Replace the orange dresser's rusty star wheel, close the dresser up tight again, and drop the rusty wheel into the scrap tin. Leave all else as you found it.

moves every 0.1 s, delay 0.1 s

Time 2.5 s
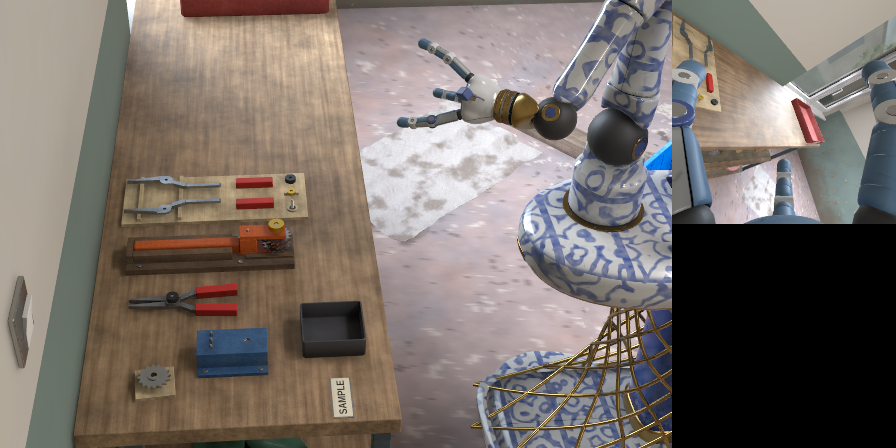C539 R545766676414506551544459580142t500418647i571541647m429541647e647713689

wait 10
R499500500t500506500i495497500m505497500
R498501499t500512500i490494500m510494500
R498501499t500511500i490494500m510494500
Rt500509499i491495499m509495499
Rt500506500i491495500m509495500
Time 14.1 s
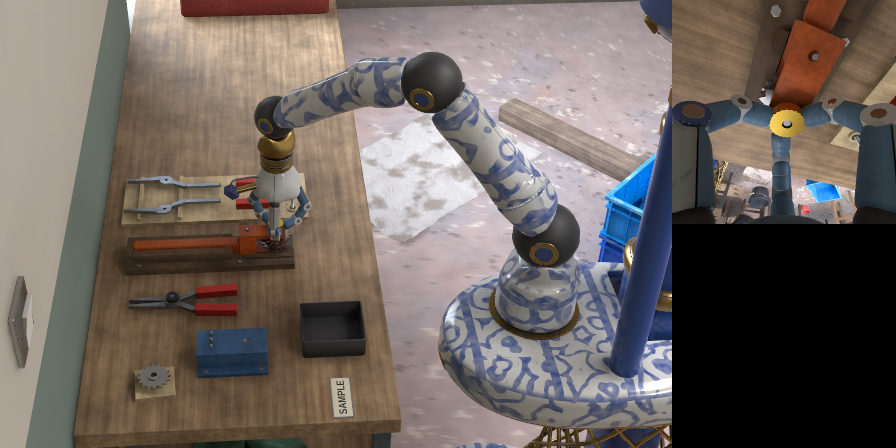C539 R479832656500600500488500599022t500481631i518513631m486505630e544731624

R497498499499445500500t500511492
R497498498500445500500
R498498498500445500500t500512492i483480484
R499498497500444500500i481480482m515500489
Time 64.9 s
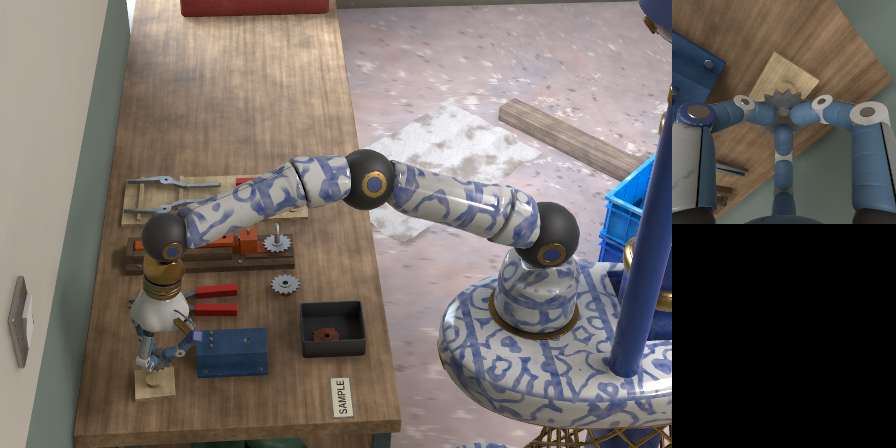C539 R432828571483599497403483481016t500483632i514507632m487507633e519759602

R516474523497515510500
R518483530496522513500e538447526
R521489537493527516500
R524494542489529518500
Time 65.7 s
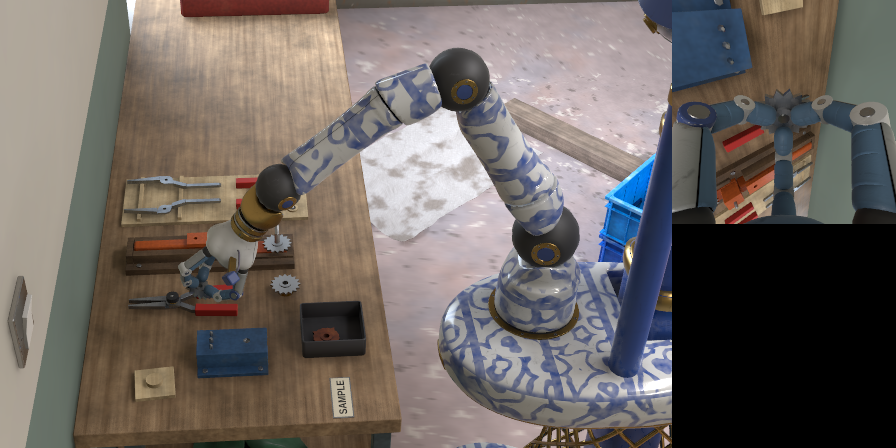C539 R451817603440580501436451560016t500484632i514508632m487507633e556722612

R523502546480528502500
R522503546480528496500
R522504545481528490500
R521505545482528485500
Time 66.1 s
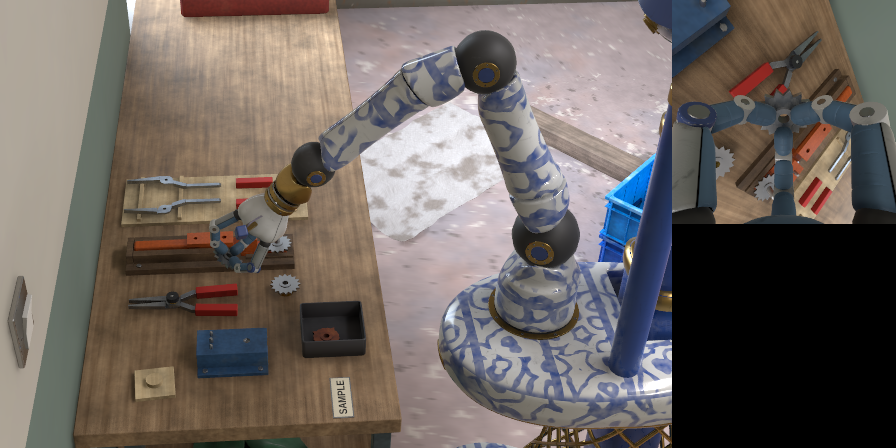C539 R461818623443582502469476592016t500483632i514507633m487507633e563719620

R519507542484528481500
R518508539487527478500
R517507538490527477500
R516508537492527478500
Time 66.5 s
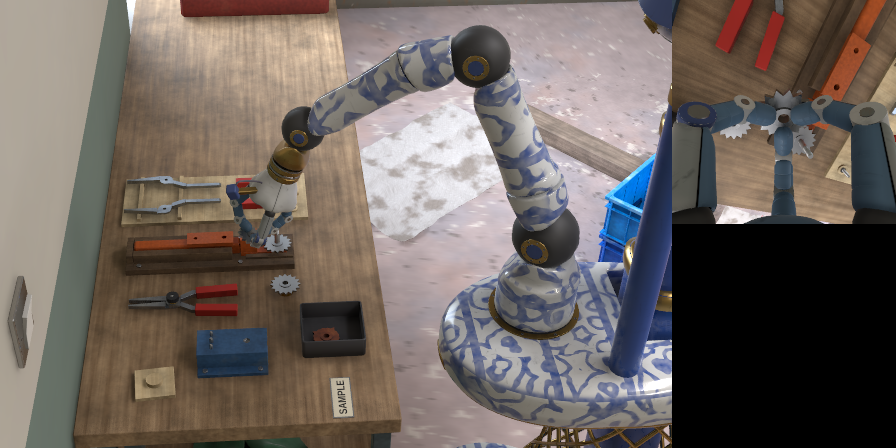C539 R471822641471596501507501600016t500483632i514507633m487507633e559722626

R514508534495525480500e477516514
R512506529498522482500
R509504522499516486500
R506503513500510491500
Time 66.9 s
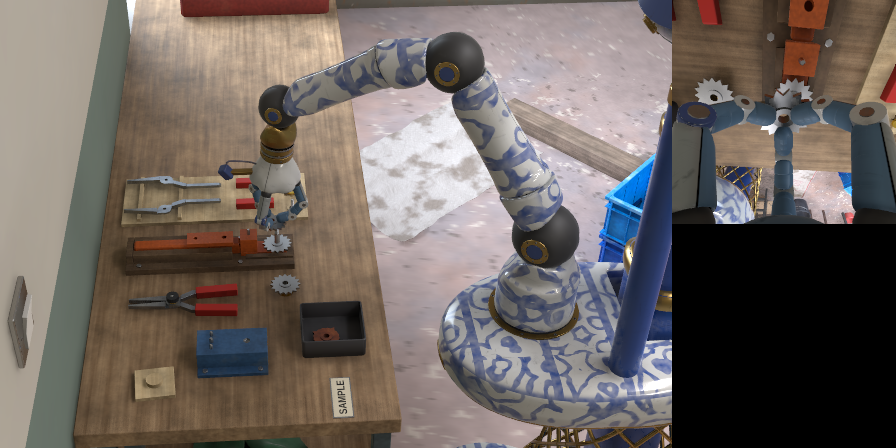C539 R477825654496600500540502592016t500483632i514507633m487507633e550728631

R503502507501505496500
Ri493494495m508495494
hold
hold
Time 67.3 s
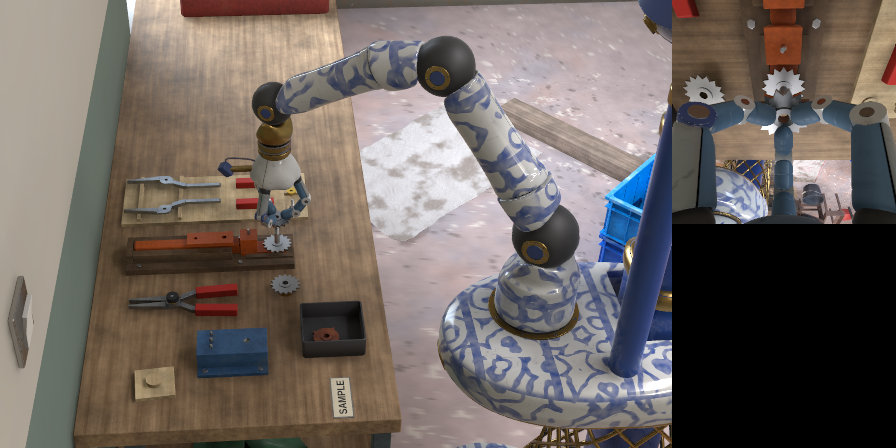C539 R478825656500600500544500590016t500483632i514507633m487507633e549729631

R500500499502500498500
R500502499506500496500
R500504499507500497500
R500505499
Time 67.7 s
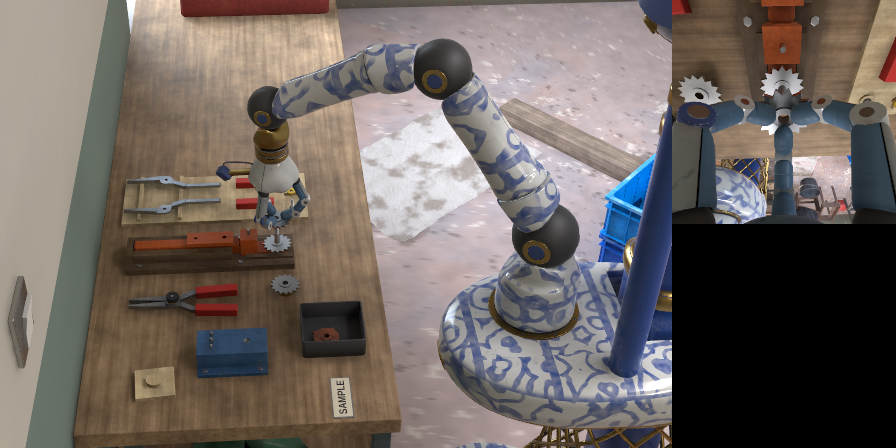C539 R478826655503600507544493590016t500483632i514507633m487507633e547730629

R500505500
R500506500
R500505500t500507495m508494494
R501505500
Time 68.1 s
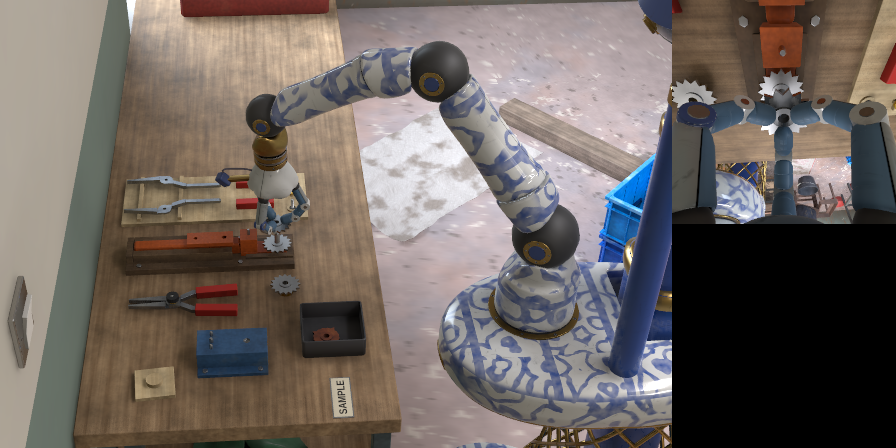C539 R478829655504600507544492590016t500483632i514507633m487507633e546731629

R501505500
R500505500
R499505500
R500505500
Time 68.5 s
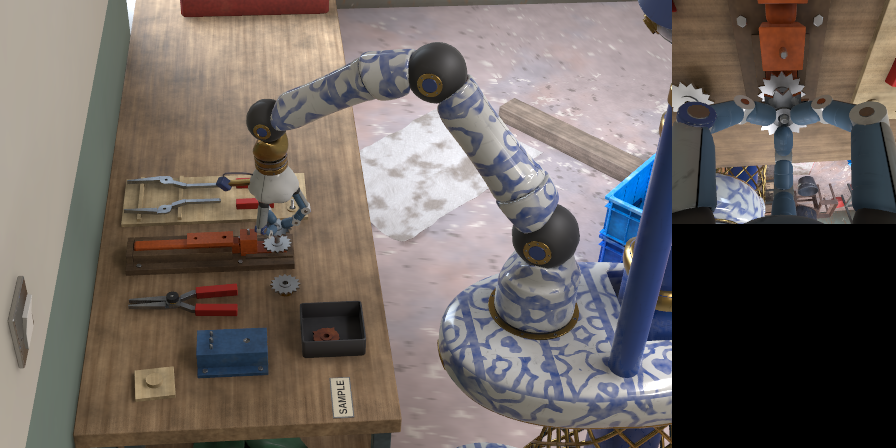C539 R478831655504600507544492590016t500483632i514507633m487507633e545731629

R500504500
R500505500
R500505500
R501505500
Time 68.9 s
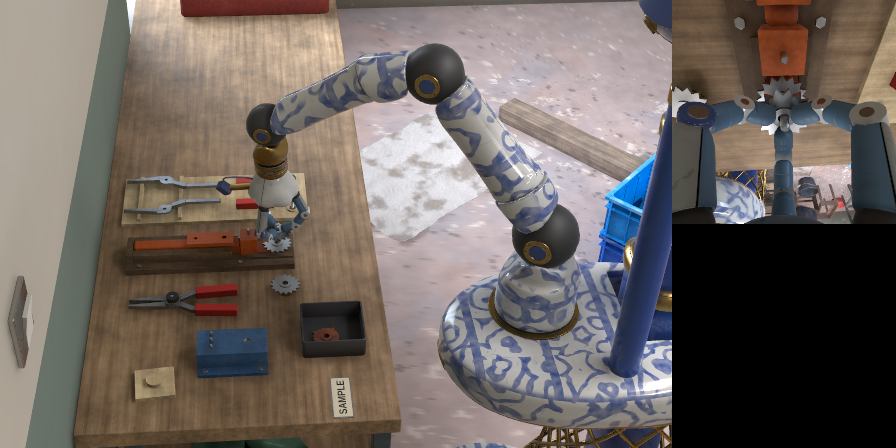C539 R478833655504600507544492590016t500483632i514507633m487507633e544732630

R500505500
R500505500m507494495
R500505500
R500505500
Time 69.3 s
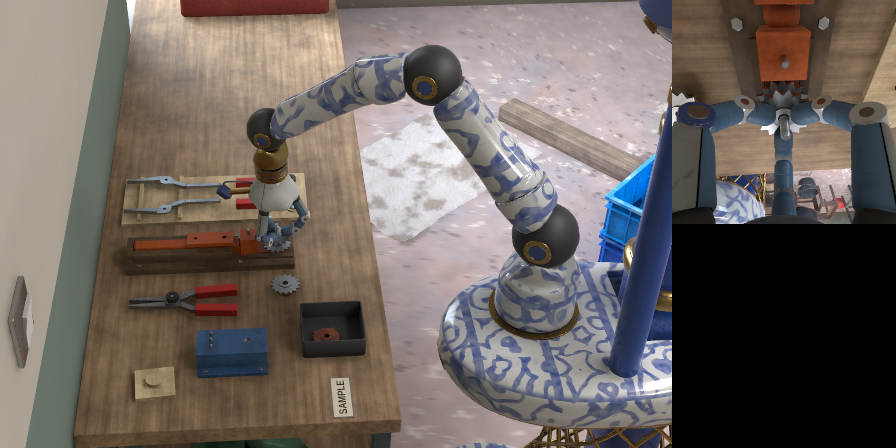C539 R478836655504600507544492590016t500483632i514507633m487507633e544733630

R500504500t500504497i497497497m504497497
R500503500t500501500i500500501m501500500
R500502500t500499500i501501500m499501500
Rt500498500i502501500m498501500
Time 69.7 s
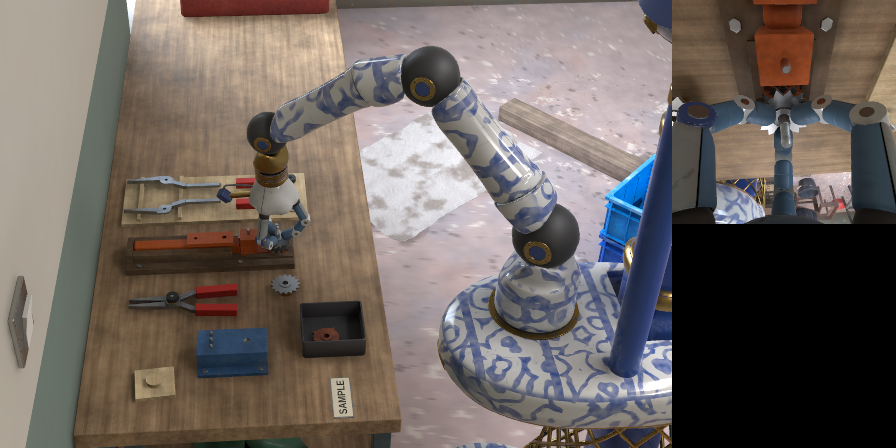C539 R478838655503600507544492590016t500483632i514507633m487507633e543733630

Rt500497500i503502500m497501500
Rt500495500i505503500m495503500
hold
Rt500498500
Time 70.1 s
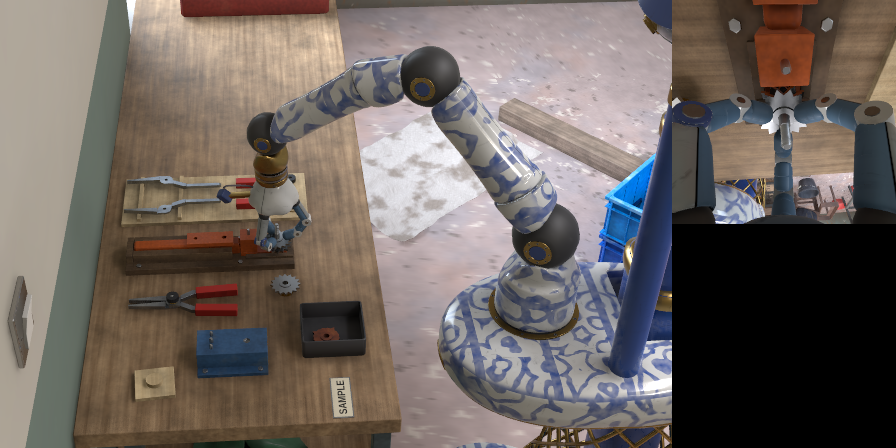C539 R478838655504600507544492590026t500479632i518510633m482509633e543733630

R501499500i501501500
R501493500497500501500
R500486501493500503500
R500478501494500503500
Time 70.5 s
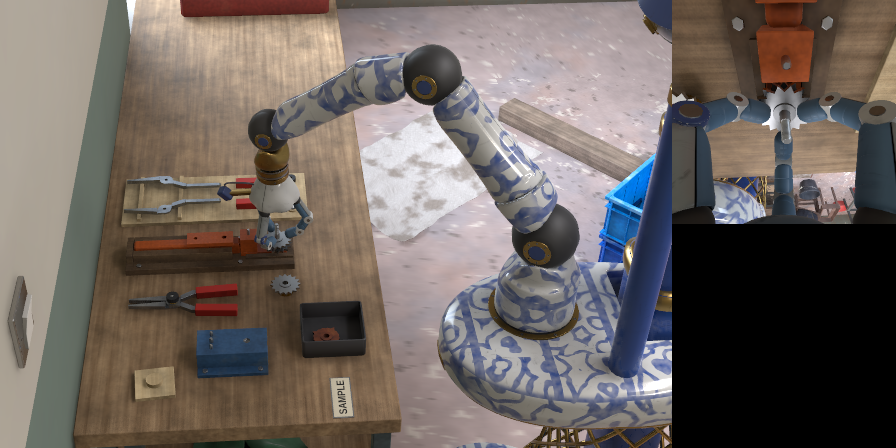C539 R478835655501600503544497590028t500478632i519511633m481510633e545732632

R500473500
R500476497499500500500
R501482494
R503491488
